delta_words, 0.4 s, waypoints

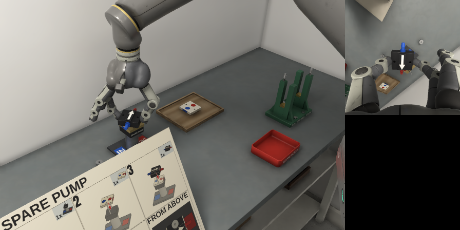R -102 606 867, -1 100 1, -98 -1 20, 53, tips 0 -40 176, 30 97 176, 0 36 178, -30 95 176. Base. Camera 803, 2 57 82, 100 -3 0

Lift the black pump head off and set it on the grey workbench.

R right 26 down 53 near 38 ccw 20 tipright 1 close 15t500508498i500499501m500487497r500500500 B500500500
